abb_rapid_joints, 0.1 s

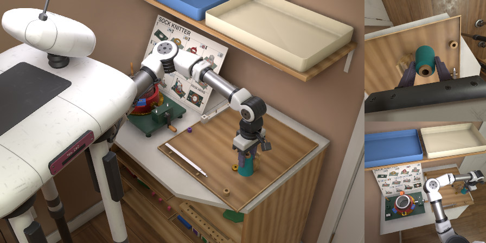R joints 1 108 94 105 73 82 1, 531 -395 112, -1 0 -100, -97 25 1, 43. Torso joints 572. Base. Camera -428 -785 1179, 62 42 -66, 55 -84 -2
MoveAbsJ [0.9,107.8,94.5,104.6,73.3,81.6,0.9], vmax, fine, tool0;
g_MoveTo 43.2;
Set_torso [571.6];
Set_base [0.0,0.0,0.0];

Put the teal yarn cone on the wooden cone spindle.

MoveAbsJ [-7.1,109.5,90.0,110.0,71.0,83.7,2.5], vmax, fine, tool0;
g_MoveTo 37.4;
Set_torso [569.2];
